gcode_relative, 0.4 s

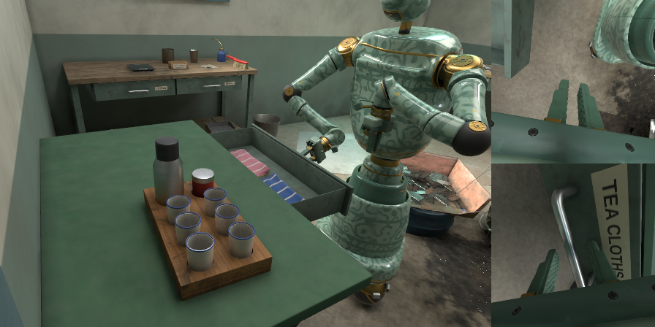R 396 -127 692, 88 0 -47, 47 -2 88, 40. L 316 147 861, 0 0 -100, -100 -2 0, 14. Base. Camera 1234 804 1297, -46 -76 -45, -87 49 6

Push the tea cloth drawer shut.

T1 G91 G1 X9.9 Y0.8 Z-6.5
